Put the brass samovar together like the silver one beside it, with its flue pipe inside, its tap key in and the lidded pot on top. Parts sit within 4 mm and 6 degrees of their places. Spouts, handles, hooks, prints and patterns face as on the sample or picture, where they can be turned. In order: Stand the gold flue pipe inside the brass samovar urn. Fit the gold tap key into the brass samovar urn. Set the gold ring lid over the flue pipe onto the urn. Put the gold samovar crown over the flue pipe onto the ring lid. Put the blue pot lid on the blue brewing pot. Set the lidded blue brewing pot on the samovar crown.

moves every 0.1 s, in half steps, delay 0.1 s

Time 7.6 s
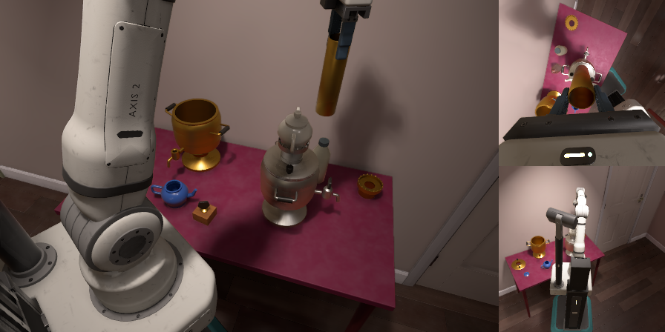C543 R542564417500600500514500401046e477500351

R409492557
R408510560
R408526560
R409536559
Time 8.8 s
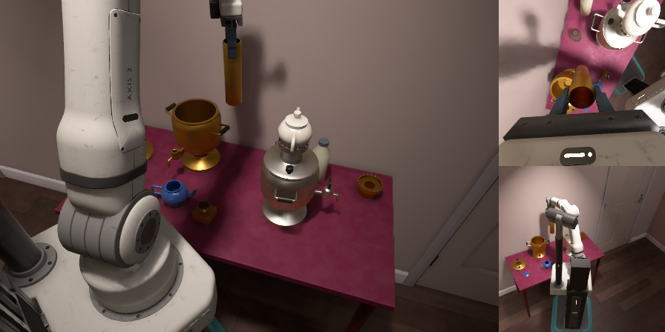C543 R488585451501600500514500401046e465502363

R412548555
R414548556
R420554552
R431560545
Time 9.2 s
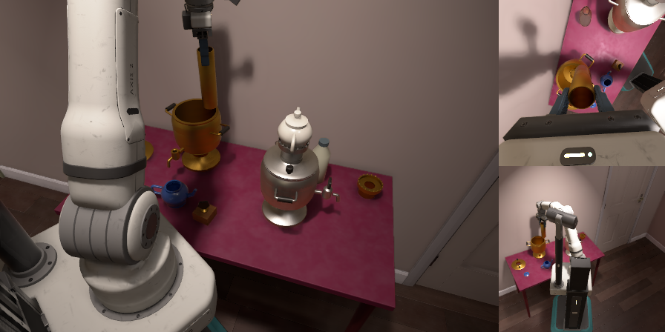C543 R468598464501600500514500401046e459508377

R450574533
R467586520
R487590508
R497580501
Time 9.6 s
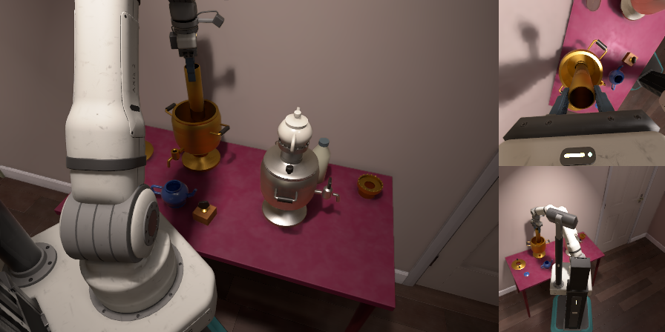C543 R460615469500600500514500401046e456514386

R501558496
R501536496
R501516498
hold
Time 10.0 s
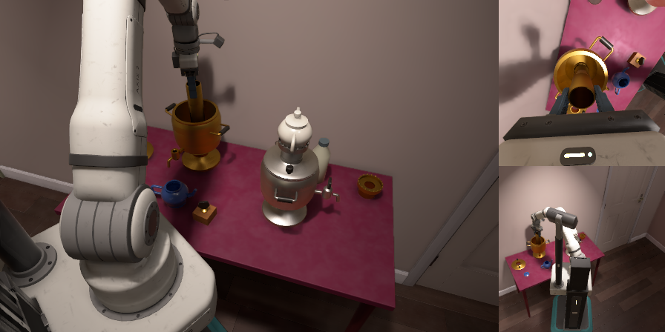C543 R460625469500600500514500401046e456517390

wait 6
R501496498
hold
hold
hold
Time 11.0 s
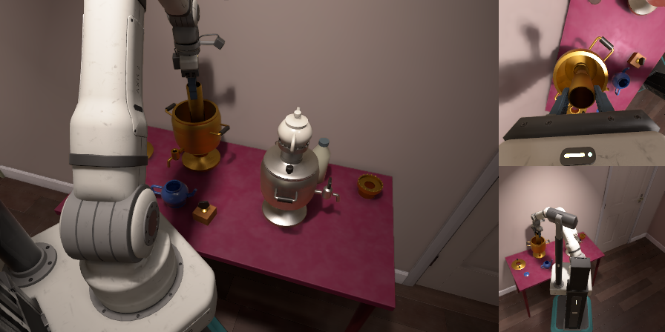C543 R460625469500600500514500401046e457517390

R498496499
R496498501
R493502502
R495508502
R497516501
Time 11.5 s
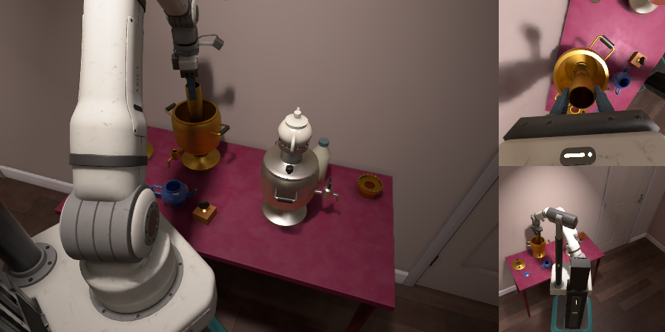C543 R459626469500600500514500401046e456517390

R497522501
R498528499
R501530498
R501524498
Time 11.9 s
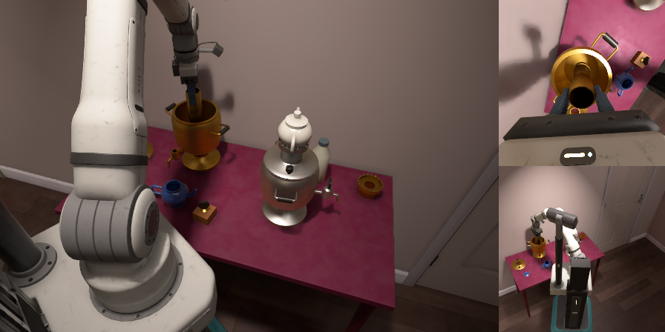C543 R459632469500600501514500401046e456519393

R501516498
R499508497
hold
R500498500
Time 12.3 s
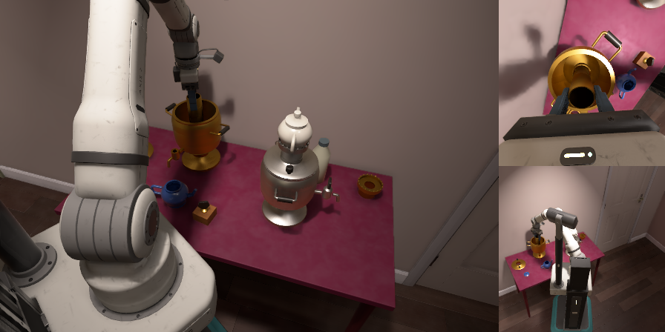C543 R459635469500600501514501401046e456521395

hold
hold
hold
R499498497500500500516
R498498499
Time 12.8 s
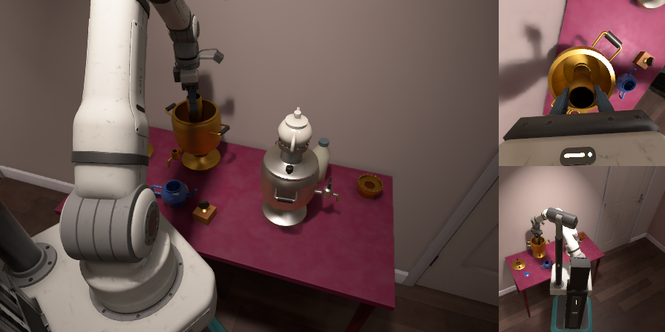C543 R459635469500600500514500401046e456521395

hold
hold
hold
hold
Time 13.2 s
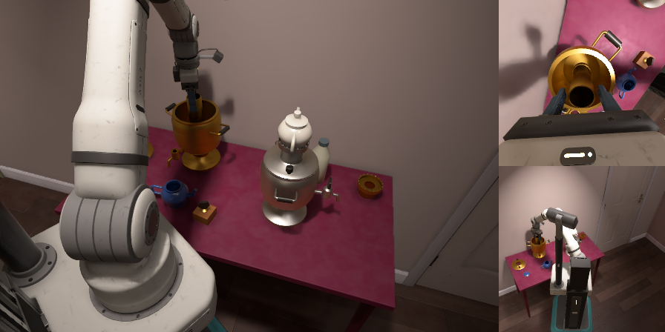C543 R459635469500600500514500401062e456521395

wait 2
R500486500
R500470500
R501446496
R502434490
R505440474
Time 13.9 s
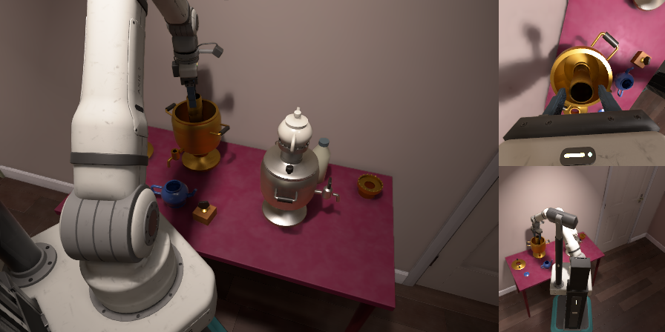C543 R459630469500600500514500401062e456519392

R508460454500500500469
R513492428
R515520412
R517542406
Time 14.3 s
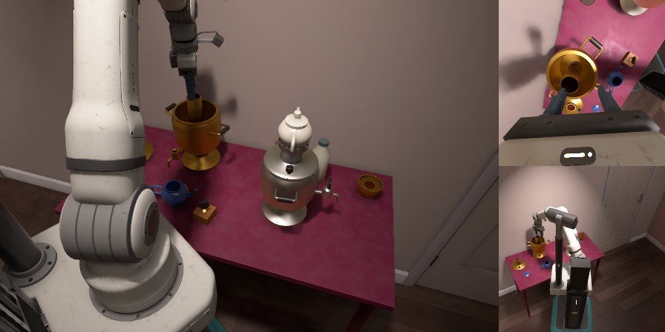C543 R461622458500600501514501401052e457510380

R515554410500502500500
R516564414
R515570418
R513574422
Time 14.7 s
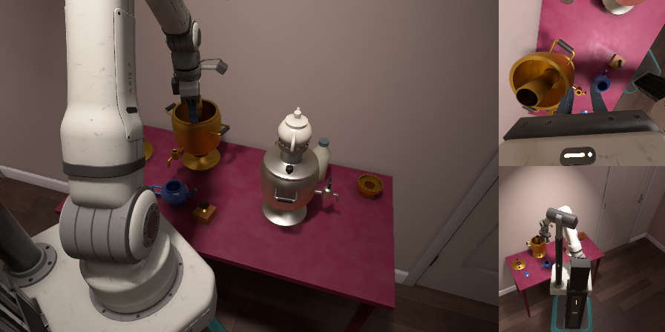C543 R465634439500600501513501401031e459508376

R513574422
R513574422
R513574422
R513576424499500502500
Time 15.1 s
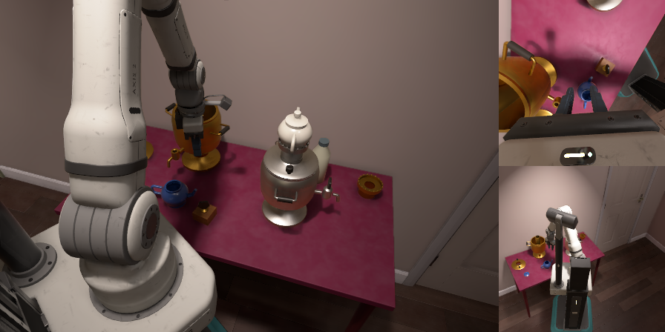C543 R467650423500600501513501401031e462510380

R512574426
R510566436
R508556450
R505542468
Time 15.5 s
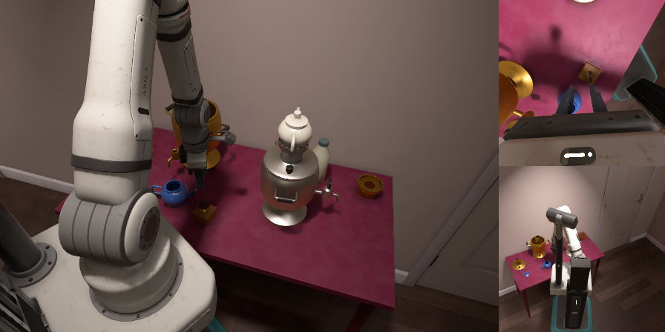C543 R470663410500600501513501401031e465515386

R504526484
R502512494
R501506498
hold
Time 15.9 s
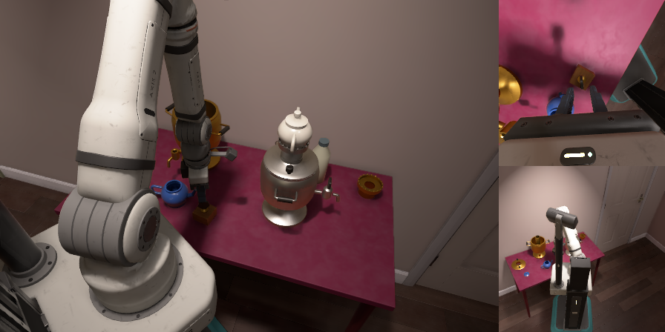C543 R471669406500600501513501401031e468519391

hold
hold
R500508500
R500518500
R499534502
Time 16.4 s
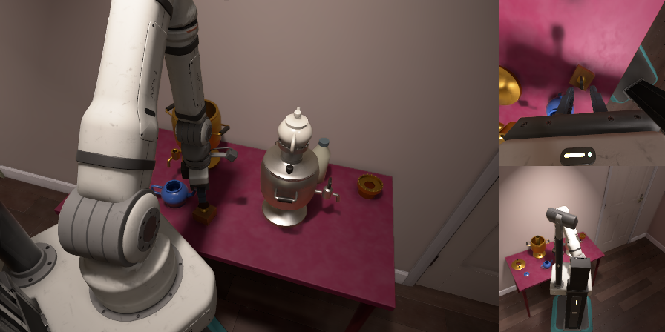C543 R471670406500600501513501401031e468520392

R499544502
R500544500500498500500
R500534500500498500469
R500522500
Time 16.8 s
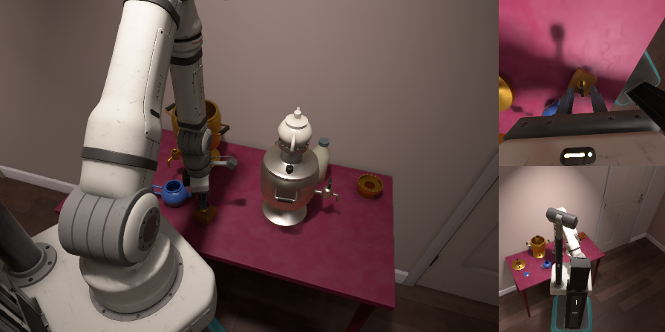C543 R471679406500600500513500401031e470529401

R500510500
hold
hold
hold
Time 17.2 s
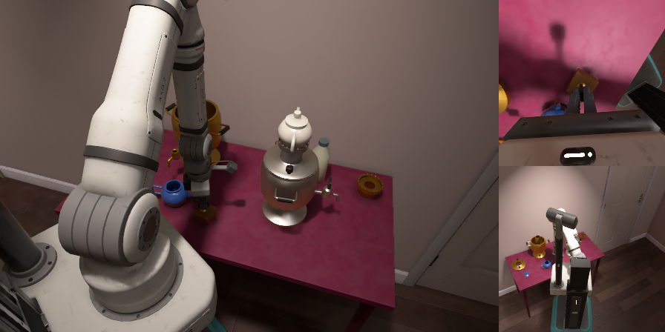C543 R471681406500600500514500401006e470530402

R500500500
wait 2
R500486500
R500470500
R497446501500502500500
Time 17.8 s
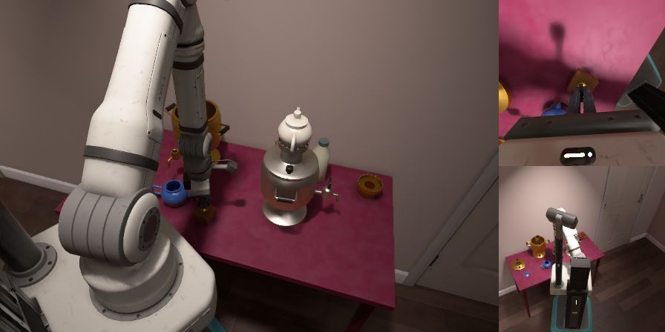C543 R471680406500600500514500401005e470529401

R495428509500506500500
R486418522500514500500
R476418538500520500500
R465426555500524500500
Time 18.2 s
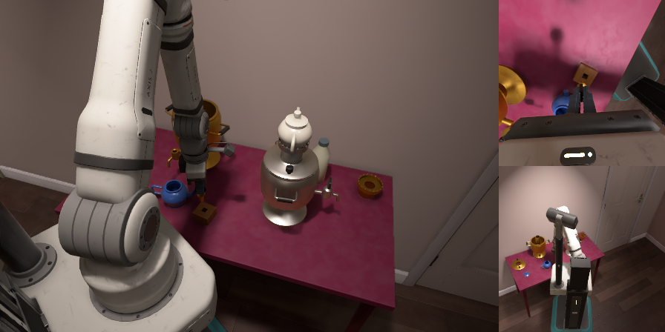C543 R469665409500600501507501400005e466518390

R456434569500528500500
R452438574500530500500
R451440576500532500500
R453440577500532500500
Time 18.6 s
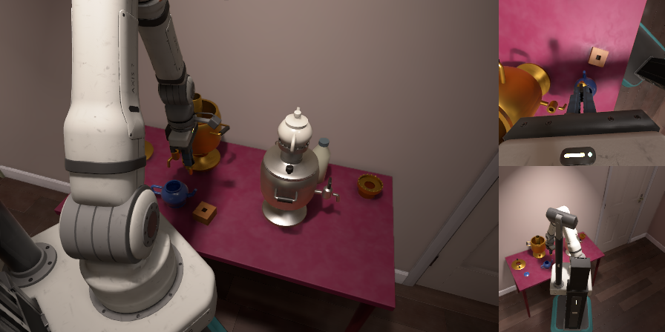C543 R459651423500600500486500401005e458510381

R453440579500530500500
R451444576502530501500
R453456570502530501500
R463486557500530500500
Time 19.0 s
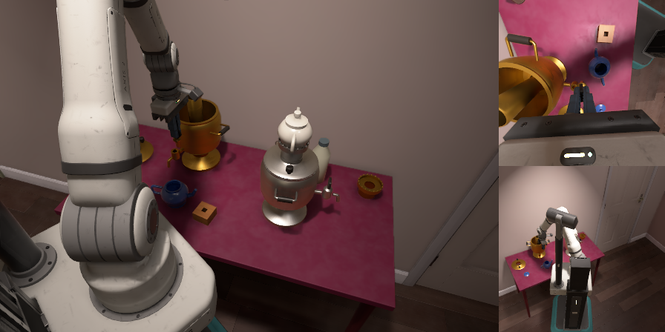C543 R448638440500600500462501407005e451509379

R474518542500528500500
R487546523502524501500
R495558509502518501500
R497550501500510500500
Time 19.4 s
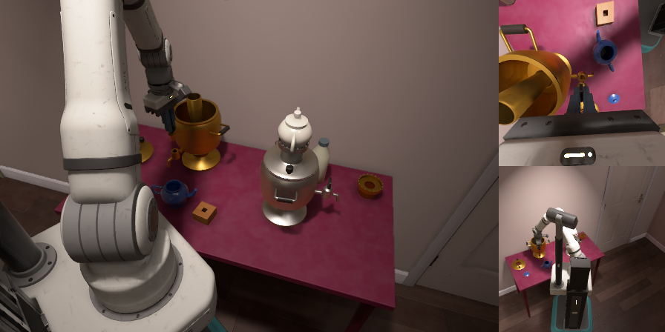C543 R444645446500600500446501416005e449515387

R500532500500504500500
R500514500
R501506498
hold
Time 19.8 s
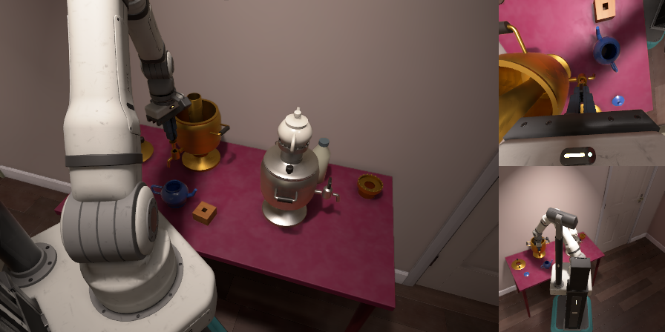C543 R444650446500600500445501417005e449517390

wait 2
R500500500
R500504500
R500510500502500501500
R498514499
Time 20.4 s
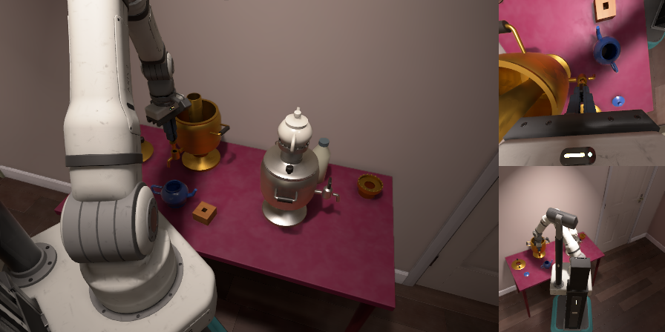C543 R444651446500600501445501416005e449518391

R499518497
R500522500
R500526500
R500526500499500502500
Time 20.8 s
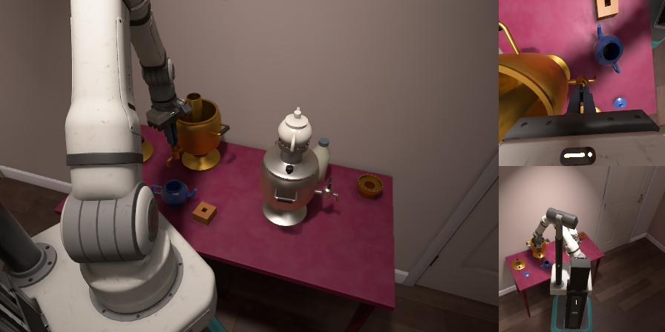C543 R444656446500600501445501417005e448520394

R500520500
R500512500
R498506499
R498504499
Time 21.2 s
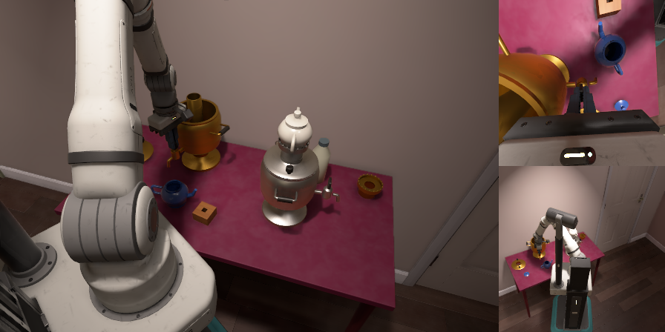C543 R444659446500600501445501417005e448522396

hold
hold
R500502500500500500514
R500500500
hold
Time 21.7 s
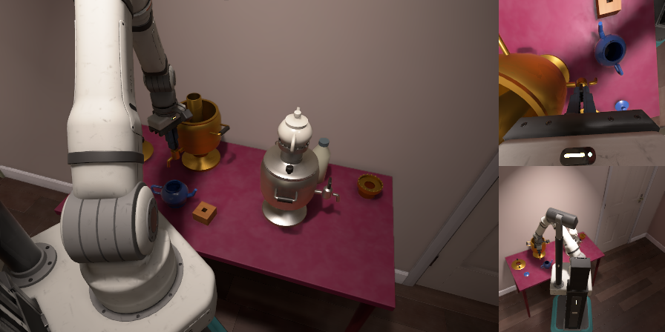C543 R444659446500600501445501417013e448522396

hold
hold
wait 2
R500486500500496500500
R500468500500492500500
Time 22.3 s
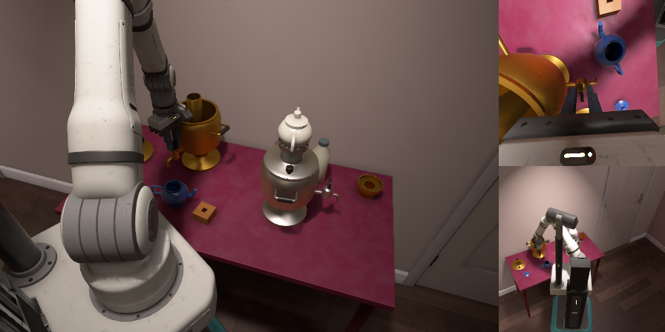C543 R444659446500600501445501416019e448522395

R500442500500484500500
R497424501500478500500
R484418509500472500500
R470428519500470500500
